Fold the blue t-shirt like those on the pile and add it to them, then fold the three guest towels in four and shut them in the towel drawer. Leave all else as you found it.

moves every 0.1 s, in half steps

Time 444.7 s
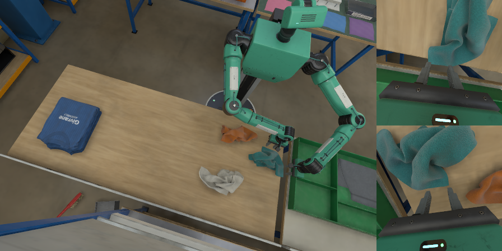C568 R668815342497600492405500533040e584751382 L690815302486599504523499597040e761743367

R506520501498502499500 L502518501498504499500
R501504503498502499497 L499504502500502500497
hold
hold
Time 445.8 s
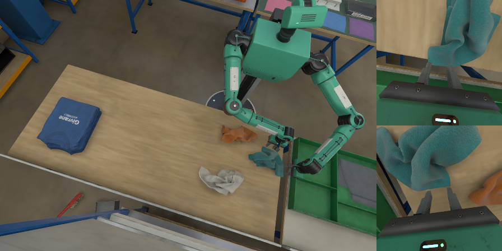C568 R669817342498600492406501534037e585752383 L690817302486599504525500597037e761744367

L498498504
hold
R499500502
R497504501 L498504504
R498512499 L496514503
R496522498 L495524502
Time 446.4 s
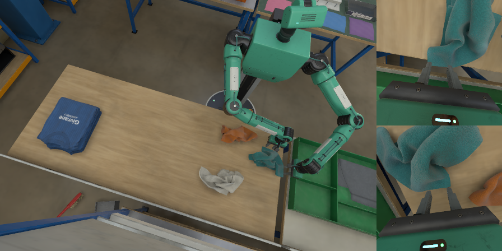C568 R669819342498600491406501534037e586753383 L690819303486599504525500597037e760744367

R497528496 L493532501e487510495
R497530496 L492534502
R497530496 L492532502
R497524496 L495528504
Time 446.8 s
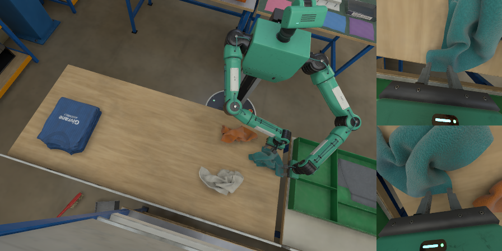C568 R668825341497600492406500534037e587756385 L689825302486599504525499597037e758747366

R496516498 L496518503
L496506503
R499500502 L498500504498500499500
hold
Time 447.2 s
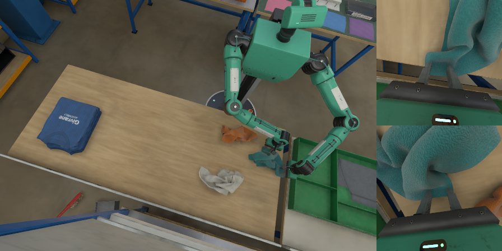C568 R668828340498600492406501534037e588757385 L688829303486599504525500597037e757748366

hold
L499496502
hold
R497500501 L499500502
R497502501 L499504502
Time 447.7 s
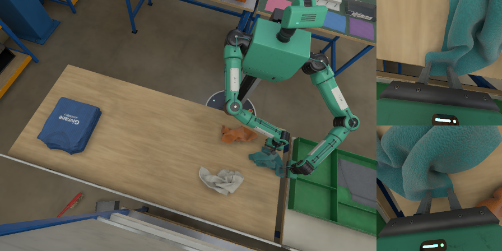C568 R668828340498600492406501534037e588757385 L689829303487599504525500597037e757748366

R498504504 L496504503
R498504504 L496504503
R499504502 L498504504
L499504502
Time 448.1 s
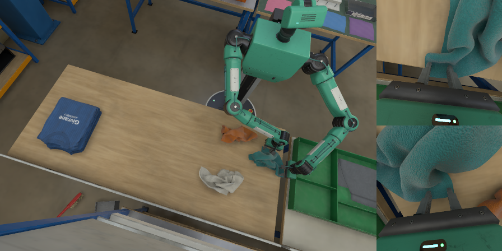C568 R668830340498600492406501534037e588758385 L688831303487599504525500597037e757749366

R499502502 L499504502
L499506502
L499506502
R497504501
hold
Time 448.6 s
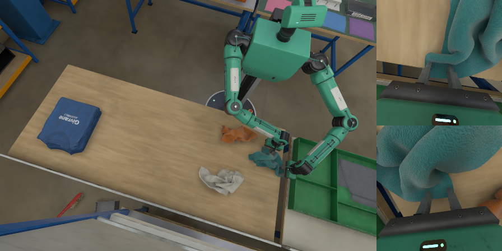C568 R668830340498600492406501534037e588758386 L688832303487599504525500597037e756749366

hold
R499502502500500500494 L498506504500500500494
R502502501 L499504506
R503504499500500500495 L501504507500500500495
R504504500 L501504510
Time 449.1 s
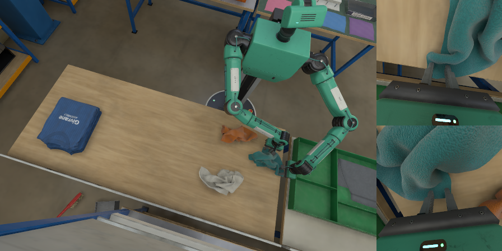C568 R669830340497600492406500534027e589758386 L688831303487599503525500597027e757749366

R504502500498500499494 L501504510500500500494
R507502499 L501504510
R505504498500500500495 L501506510500500500494
R504504500 L501504512
